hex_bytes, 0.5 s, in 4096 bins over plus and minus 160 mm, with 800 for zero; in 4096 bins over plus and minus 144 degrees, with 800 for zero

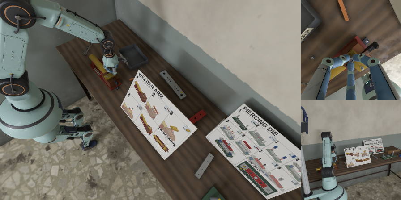R -190 825 653, 0 100 0, -55 0 -83, 10, tips 0 -12 147, 11 7 147, -12 7 147. Base. Camera 930, 5 88 48, 100 -6 0

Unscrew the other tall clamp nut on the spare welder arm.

8018057FA7FD8006A6FFF8008257F17DE7E97EC8247E87EB800800800
